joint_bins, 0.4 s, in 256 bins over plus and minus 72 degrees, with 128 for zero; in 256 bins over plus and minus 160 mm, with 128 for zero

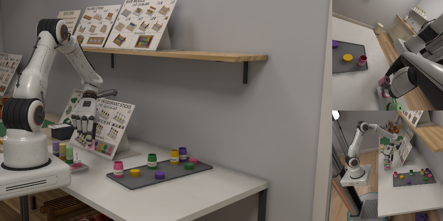R joints -40 31 98 -42 108 137, 418 237 144, -1 -3 -100, -63 -78 3, 14, tips 21 41 177, 22 90 178, 10 63 89, -14 60 80, -31 59 72. Torso joints 517. Base. Camera -337 -1416 626, 57 80 -19, 82 -58 1

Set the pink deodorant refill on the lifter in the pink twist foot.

117 126 131 135 127 137 0 128 128 128 128 128 128 128 128 128 128 128 128 128 128 128 128 128 128 128
